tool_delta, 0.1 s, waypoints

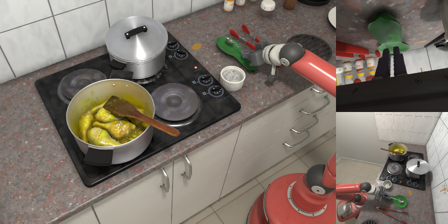R 307 838 959, -44 59 68, -84 0 -54, 8. Camera 1785, 0 78 63, 100 0 0

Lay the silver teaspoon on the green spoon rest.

R509497515502503501492
